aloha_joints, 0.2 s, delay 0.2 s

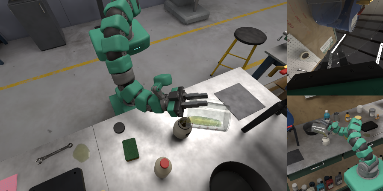R joints -16 22 30 20 94 33 -158, 744 87 307, 57 66 50, -76 65 0, 22. Torso joints 438. Camera 915 -201 724, -54 21 -82, 41 91 -3
[-0.281, 0.383, 0.515, 0.352, 1.635, 0.573, -2.753, 0.20, 0.438]

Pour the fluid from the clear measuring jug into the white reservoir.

[-0.303, 0.404, 0.537, 0.352, 1.683, 0.628, -2.784, 0.00, 0.438]
